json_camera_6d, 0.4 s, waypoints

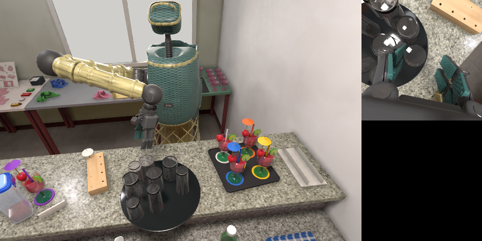R -175 94 939, -25 86 44, -53 -50 69, 70. Base. Camera 1954, -2 -79 -61
{"arm": {"position": [-0.175, 0.094, 0.939], "rotation": [-0.811, 0.058, -0.583, -0.529, -0.499, 0.686], "gripper": 0.070}, "base": [0.000, 0.000, 0.000]}

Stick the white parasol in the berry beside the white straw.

{"arm": {"position": [-0.321, 0.105, 0.978], "rotation": [-0.811, 0.055, -0.583, -0.523, -0.515, 0.679], "gripper": 0.070}, "base": [0.000, 0.000, 0.000]}
